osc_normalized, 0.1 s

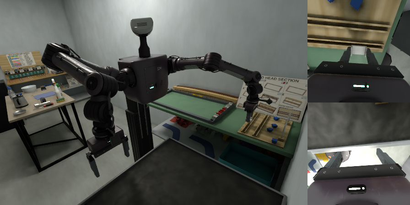R 387 -476 1042, 0 0 -100, 0 -100 0, 110. L 571 427 871, 0 1 -100, 2 -100 -1, 46. Base. Camera 809 -625 1441, -69 60 -40, 69 72 -9

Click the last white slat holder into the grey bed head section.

[0.000, 0.000, 0.000, 0.000, 0.000, 0.000, -1.00, -0.059, 0.015, 0.044, 0.000, 0.000, 0.000, 0.34, 0.000, 0.000, 0.000]
